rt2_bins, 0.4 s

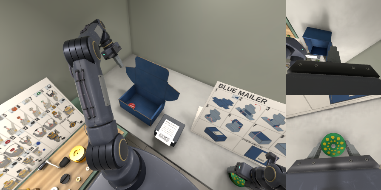R 308 -285 22, 15 -1 -99, -5 -100 0, 73. L 469 479 188, 4 -53 -85, 100 9 -1, 0. Base. Head 33 52. Camera 36 42 667, 52 33 -79, 54 -84 0

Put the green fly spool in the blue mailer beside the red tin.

0 132 159 168 128 128 128 97 128 128 128 128 128 128 255 128 128 128 128 128
